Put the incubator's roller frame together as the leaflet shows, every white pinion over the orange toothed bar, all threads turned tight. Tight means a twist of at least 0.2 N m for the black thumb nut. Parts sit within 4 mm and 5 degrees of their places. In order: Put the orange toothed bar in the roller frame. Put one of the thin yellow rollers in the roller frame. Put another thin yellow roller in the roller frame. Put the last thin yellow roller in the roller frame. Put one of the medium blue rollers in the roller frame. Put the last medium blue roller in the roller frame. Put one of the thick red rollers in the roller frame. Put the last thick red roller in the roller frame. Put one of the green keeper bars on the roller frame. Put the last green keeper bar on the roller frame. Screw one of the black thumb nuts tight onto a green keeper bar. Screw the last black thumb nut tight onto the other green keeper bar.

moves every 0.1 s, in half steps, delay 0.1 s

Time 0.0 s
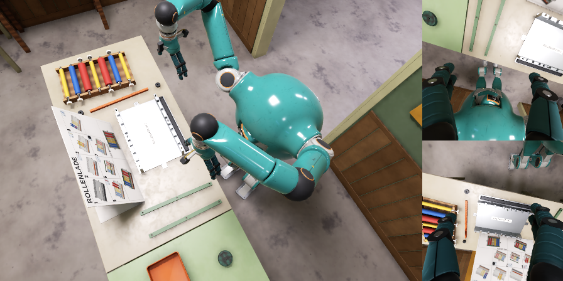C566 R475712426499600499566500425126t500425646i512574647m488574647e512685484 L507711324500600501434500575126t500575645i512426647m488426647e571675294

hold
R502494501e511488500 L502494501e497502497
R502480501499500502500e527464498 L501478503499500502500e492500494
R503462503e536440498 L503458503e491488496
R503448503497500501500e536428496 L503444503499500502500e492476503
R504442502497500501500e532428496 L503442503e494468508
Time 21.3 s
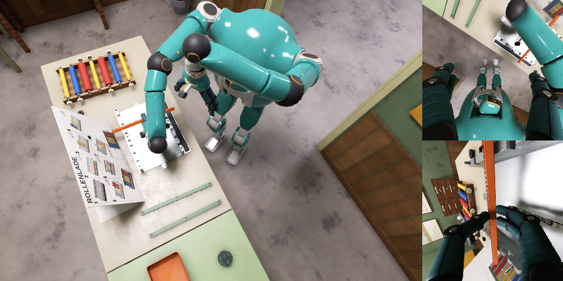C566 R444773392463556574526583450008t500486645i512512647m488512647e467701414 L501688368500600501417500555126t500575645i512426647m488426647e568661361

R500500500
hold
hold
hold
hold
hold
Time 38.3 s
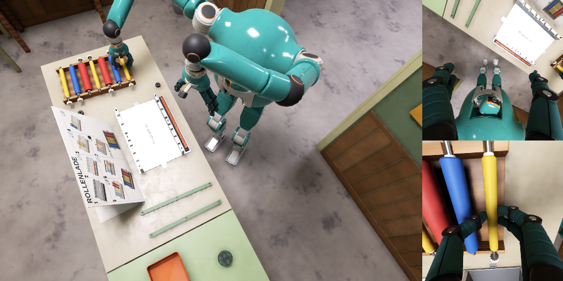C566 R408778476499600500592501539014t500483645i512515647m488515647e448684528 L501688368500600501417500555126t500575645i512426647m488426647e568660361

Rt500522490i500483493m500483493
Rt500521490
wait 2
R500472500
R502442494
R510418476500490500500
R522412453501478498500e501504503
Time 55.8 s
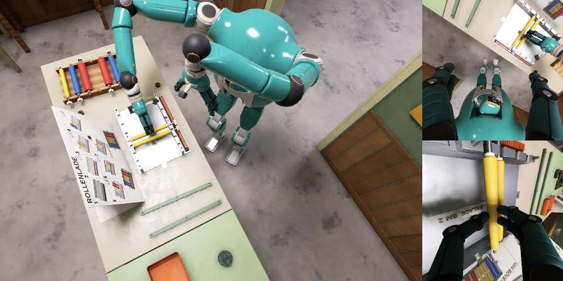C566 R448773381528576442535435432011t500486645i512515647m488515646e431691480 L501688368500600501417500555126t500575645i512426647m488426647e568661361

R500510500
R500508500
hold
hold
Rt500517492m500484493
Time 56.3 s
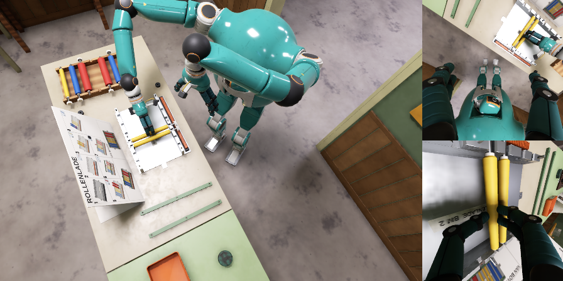C566 R448776381528576442535436432011t500486645i512515647m488515646e430692479 L501688368500600501417500555126t500575645i512426647m488426647e568661361

Rt500509497i500492497m500492497
Rt500499500i500501500m500501500
Rt500499500i500502500m500502500
Rt500498499i500503500m500503500
hold
Rt500498500i500502500m500502500
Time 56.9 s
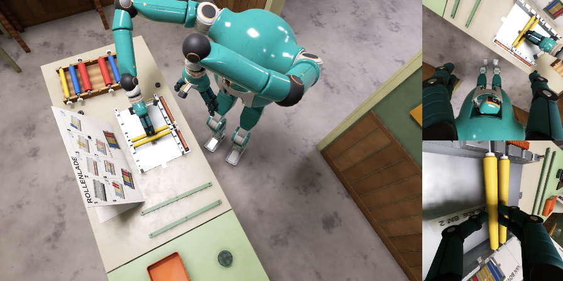C566 R448776381528576442535436432016t500483645i512517647m488517647e430692479 L501688368500600501417500555126t500575645i512426647m488426647e568661361

Rt500499500
Rt500499501
Rt500498501
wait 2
R492482514
R486462529
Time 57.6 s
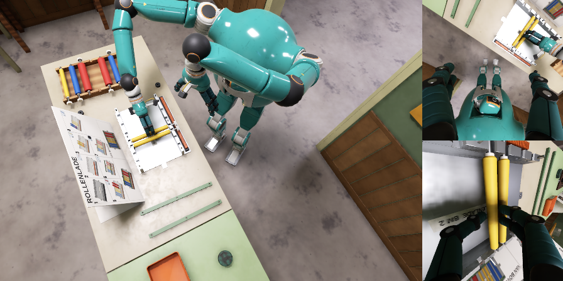C566 R448776381528576442535436432021t500480646i512519647m488519647e430692479 L501688368500600501417500555126t500575645i512426647m488426647e568661361

R480442543
R477434549
R480444542
R487464527
R495484513
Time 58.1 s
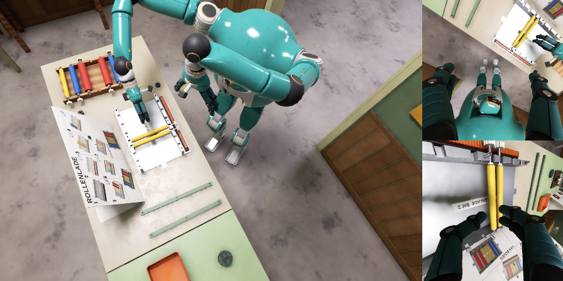C566 R443762391528576442535436432021t500480646i512519647m488519647e432687494 L502688368500600501417500556126t500575645i512426647m488426647e568661361

hold
hold
hold
B501498501
B503494504
B506488508
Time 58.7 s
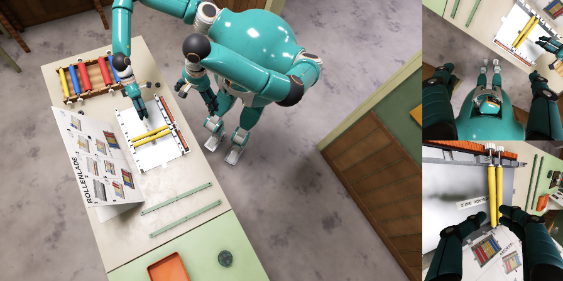C566 R443760393528577442535436432021t500480646i512519647m488519647e433686496 L502688368500600501417500555126t500575645i512426647m488426647e568661361

B510481512
B513476516
B515471519
B517468521
B518466522
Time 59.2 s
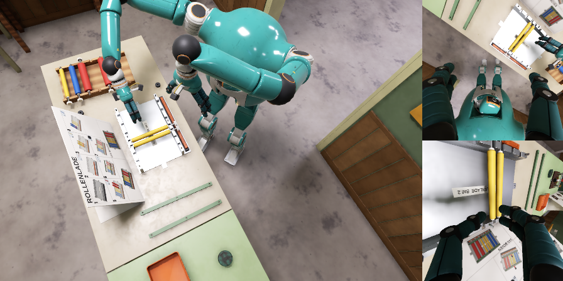C566 R434760388531577444538436434021t500480646i512519647m488519647e419686490 L494688366500600501414500551126t500575645i512426647m488426647e561661362

B518465523
B518466523
B517468522
B516471519
B513475516
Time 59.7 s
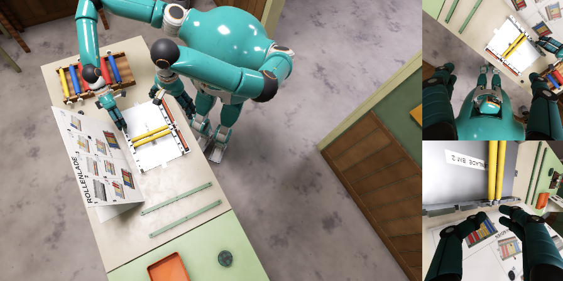C566 R419760379536577446544436437021t500480646i512519647m488519647e396686480 L481688362500600501410500544126t500575645i512426647m488426647e548661364

B510480513
B507487509
B504493505
hold
hold
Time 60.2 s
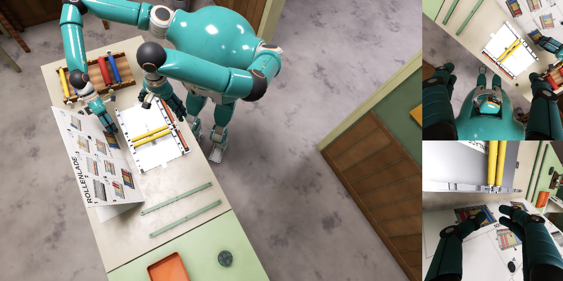C566 R412760374538576448546436439021t500480646i512519647m488519647e385686473 L474688360500600501408500540126t500575645i512426647m488426647e542661364

hold
hold
hold
hold
hold
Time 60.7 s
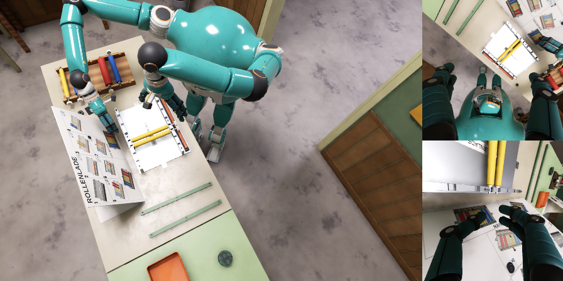C566 R413760374538577448547436439021t500480646i512519647m488519647e385686473 L475688360500600501408500540126t500575645i512426647m488426647e542661364

hold
R492500525t500498500i500502500m500502500
R482500553
R466500581501494503500
R453500597502488505500
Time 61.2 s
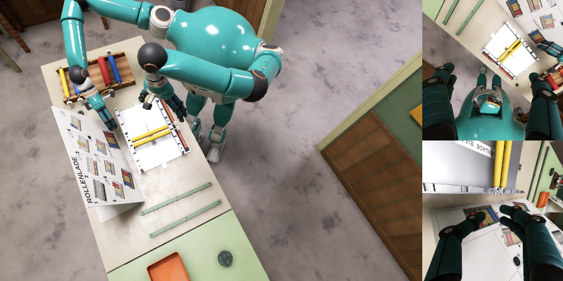C566 R410760381538577448547436439024t500479646i512520647m488520647e385686479 L475688360500600501408500540126t500575645i512426647m488426647e542661364

R433498598502476510500
R416498591505462515500
R403498581506452518500
R397500574507448520500
R397500570508446523500
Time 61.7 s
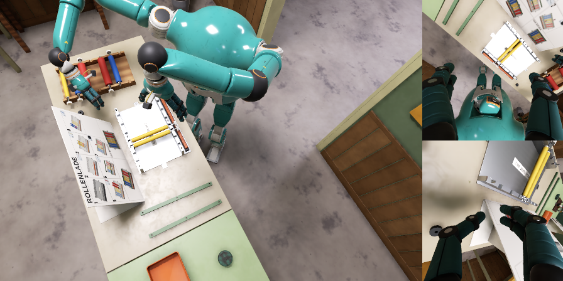C566 R389759406541583463571445455025t500478646i512521647m488521647e388685494 L475688360500600501408500540126t500575645i512426647m488426647e542661364

R397500570507444525500
R396500571507444525500
R396500571507446525500
R396500571509446525500
R398500572509446525500e494502474
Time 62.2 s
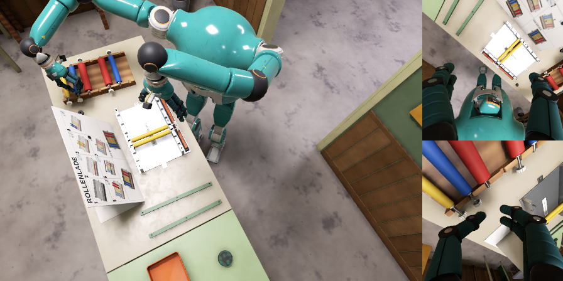C566 R362759426535593488593464495025t500478646i512521647m488521647e387686491 L475688360500600501408500540126t500575645i512426647m488426647e542661364

R399500570507446525500
R402504567507448525500
R425526555508458518500
R451544538505470513500
R478548521503484508500
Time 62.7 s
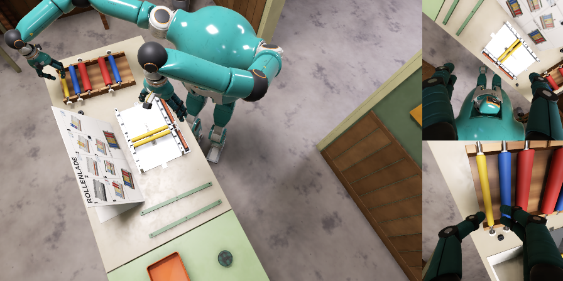C566 R338763444519598505592481534025t500478646i512521647m488521647e386688486 L475688360500600501408500540126t500575645i512426647m488426647e542661364

R496540509
R504524502
hold
hold
hold
R502520501499500502500
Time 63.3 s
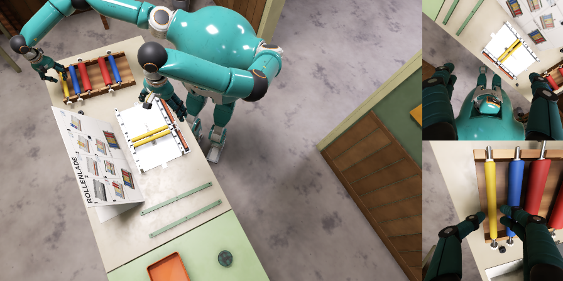C566 R337770446516598507591483538025t500478646i512521647m488521647e385690485 L475688360500600501408500540126t500575645i512426647m488426647e542660364

R504538502
R506542502
R506532502
R504518502
hold
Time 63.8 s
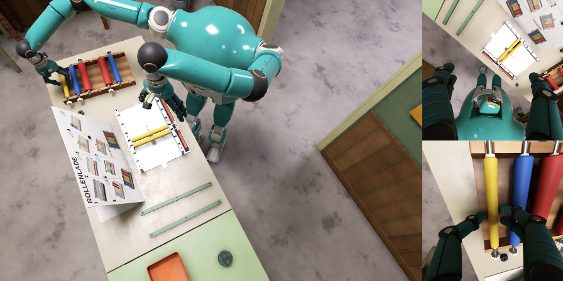C566 R338777447515599507591483538025t500478646i512521647m488521647e385692485 L475688360500600501408500540126t500575645i512426647m488426647e542661364

hold
hold
Rt500505500i500494500m500495500
hold
Rt500505500i500494500m500495500
Rt500505500i500499500m500495500
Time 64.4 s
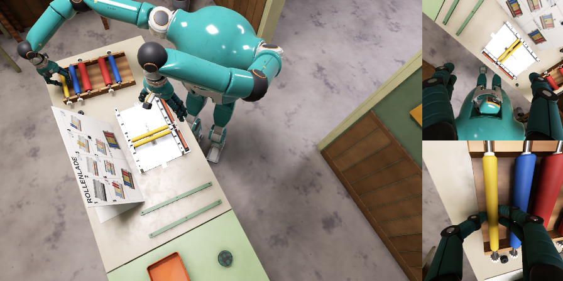C566 R338778447515599507591483538017t500482646i512517647m488517647e385692485 L475688360500600501408500540126t500575645i512426647m488426647e542661364

Rt500504499i500496499m500497499
Rt500512495i500490496m500491496
Rt500519491i500484493m500485494
Rt500521489i500482492m500484493
Rt500521490i500482493m500483493
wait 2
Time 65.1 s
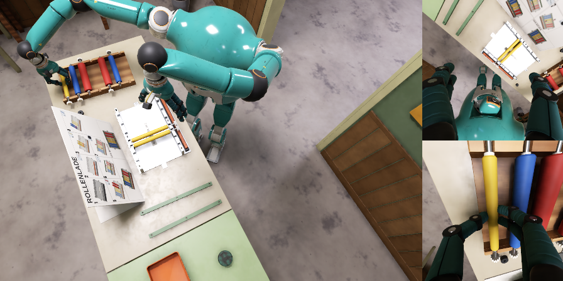C566 R338778447515599507591483538013t500485645i512515646m488515646e385692485 L475688360500600501408500540126t500575645i512426647m488426647e542661364

R496474498
R494444493
R504416484497494501500
R529410473497482501500
R567438459495468502500
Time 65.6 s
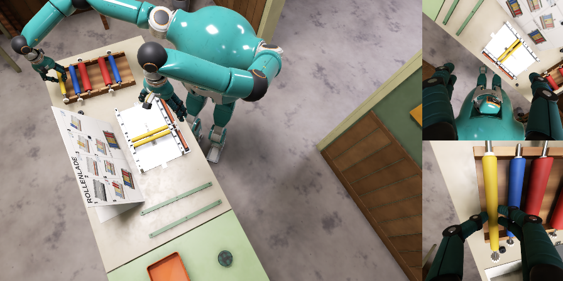C566 R338768445515599506590484540013t500485645i512515647m488515646e385689487 L475688360500600501408500540126t500575645i512426647m488426647e542661364

R599474444492456503500
R614496439490452502500
R617500438490450502500
R618500441490450502500
R618500441488450502500
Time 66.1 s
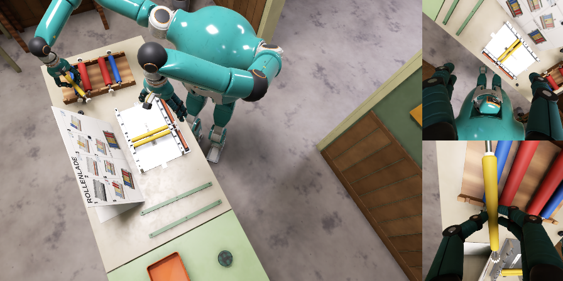C566 R363760431509599504569491572013t500485645i512515647m488515646e388684494 L475688360500600501408500540126t500575645i512426647m488426647e542661364

R616500440488450502500
R616500440490450502500
R616500440490452502500e493496456
R616500440490450502500e492494442
R616500440490450502500e492496432
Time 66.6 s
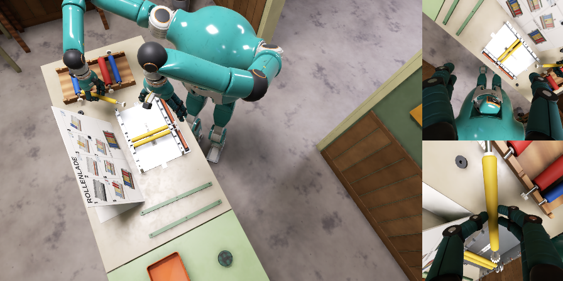C566 R394760414505600498529500596013t500485645i512515647m488515646e387684488 L475688360500600501408500540126t500575645i512426647m488426647e542660364

R615502442490450502500e494500422
R614500439490450502500e498496412
R614500439490452502500
R614502441490452502500
R607506445490452502500
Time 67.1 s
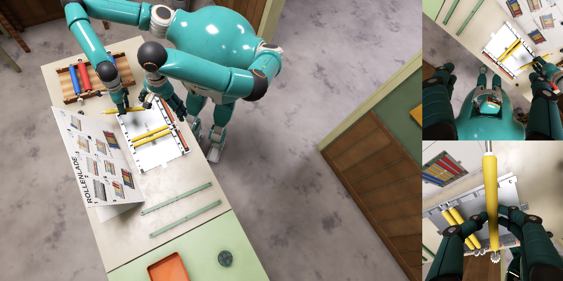C566 R425760398504600492483509598013t500485645i512515647m488515646e386683465 L475688360500600501408500540126t500575645i512426647m488426647e542660364

R584524455491462501500
R555544471494476500500e516518435
R525550487
R506540496
R499524502
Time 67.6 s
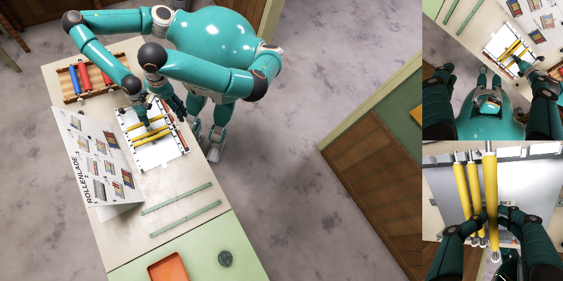C566 R445768388506599487455514588013t500485645i512515647m488515646e390687445 L475688360500600501408500540126t500575645i512426647m488426647e542661364

R499510502
hold
hold
R500502500
R500506500
R500510500
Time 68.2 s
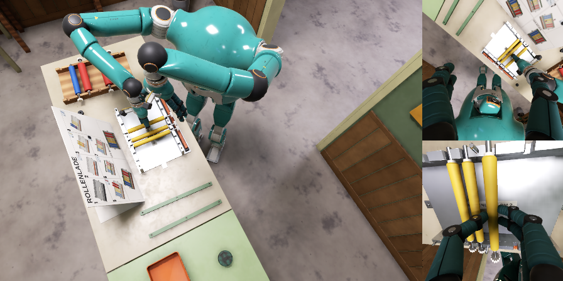C566 R445771388506599487455514588013t500485645i512515647m488515646e390689444 L475688360500600501408500540126t500575645i512426647m488426647e542661364

R500512500
R500512500500502500500
R499512502
R499510502
R500510500
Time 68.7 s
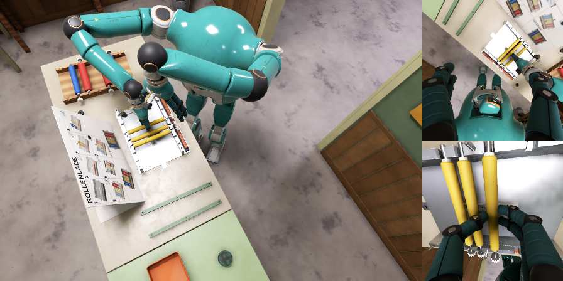C566 R445774388506599487456514589013t500485645i512515647m488515646e390691443 L475688360500600501408500540126t500575645i512426647m488426647e542661364

R500508500
hold
R500502500
hold
hold
Rt500510496i500491497m500491497
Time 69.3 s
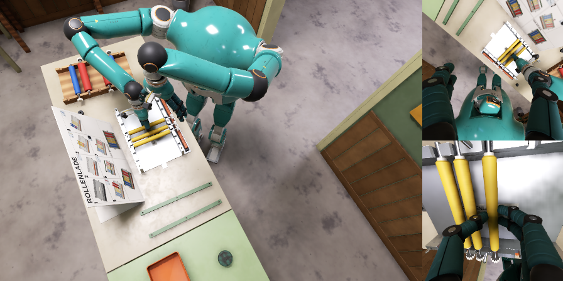C566 R445776388506599487456514589013t500485645i512515647m488515646e390692443 L475688360500600501408500540126t500575645i512426647m488426647e542661364

Rt500500501i500499500m500499500
Rt500498500i500501500m500501500
Rt500498500i500503500m500503500
Rt500498499i500503500m500503500
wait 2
Rt500499500
Rt500499500
hold
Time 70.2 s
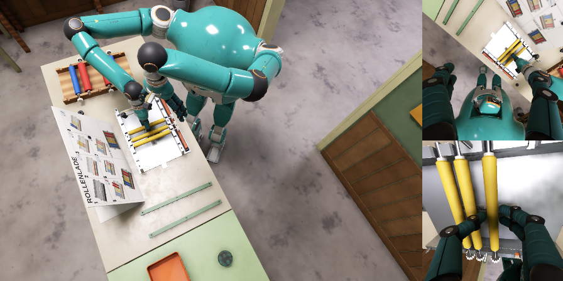C566 R445776388506599487456514589022t500480645i512519647m488519647e390692443 L475688360500600501408500540126t500575645i512426647m488426647e542661364

Rt500499500
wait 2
R498472504t500495500i500505499m500505499
R492442510500502500500
R466424525504512500500m500504500
R437428543510526498500
R411454556514540493500
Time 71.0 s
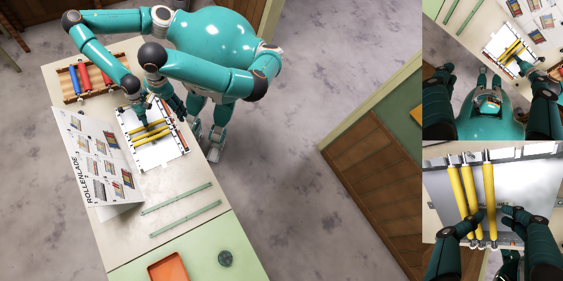C566 R442766390505599488460513590031t500475645i512523646m488523646e389686449 L475688360500600501408500540126t500575645i512426647m488426647e542661364

R393484564516548492500e487486608
R383498566518552492500
R380500565520554493500
R382500565520554493500
R382500565519554495500
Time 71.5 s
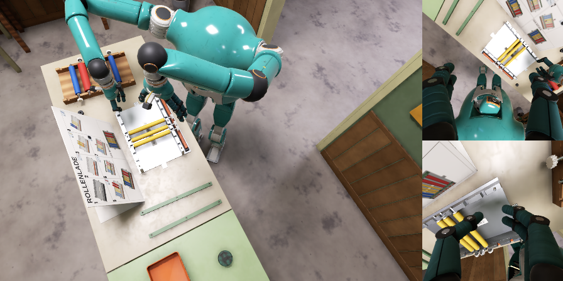C566 R413759407509600499502501600032t500475645i512524646m488524647e386683477 L475688360500600501408500540126t500575645i512426647m488426647e542661364

R381500567519554495500
R382502565520552493500
R382502565520552493500
R382500565518552494500
R380500565518554494500
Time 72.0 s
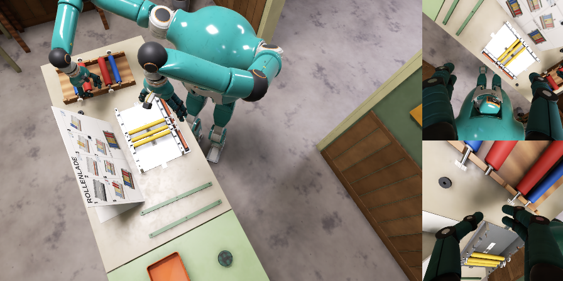C566 R382760426519598510549482585032t500475645i512524646m488524647e387684490 L475688360500600501408500540126t500575645i512426647m488426647e542661364

R382500565519554495500
R385502562519550495500e492512468
R392504561518548494500e487514453
R420520551514538497500
R453542541511528500500
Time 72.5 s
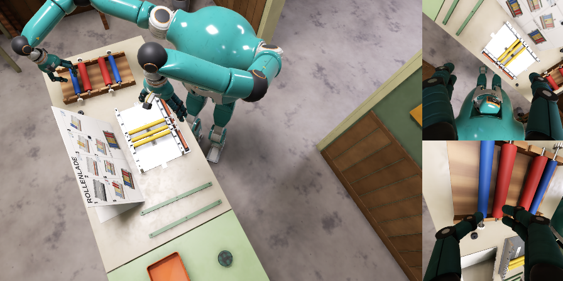C566 R351760443532594514580466549032t500475645i512524646m488524647e386687485 L475688360500600501408500540126t500575645i512426647m488426647e542661364

R484554528506514500500
R503546514
R509526504
hold
hold
